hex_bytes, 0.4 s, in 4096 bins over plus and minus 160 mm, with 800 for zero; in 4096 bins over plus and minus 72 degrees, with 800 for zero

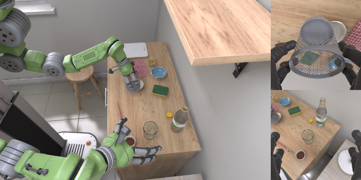R 6 529 200, 53 63 56, 74 -2 -67, 126, tips 18 -74 147, 18 74 147, -18 74 147, -18 -74 147. L -18 710 612, 32 94 7, -21 0 98, 73, tips 18 47 147, 18 -42 147, -18 -42 147, -18 46 147. Camera 852, 0 80 60, 100 0 0

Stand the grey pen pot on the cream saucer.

8008008008008008000008008008008008008008008008008008008007D486D8468008008008AE8077DA80080082B7FC8008257FC8007DC7F4
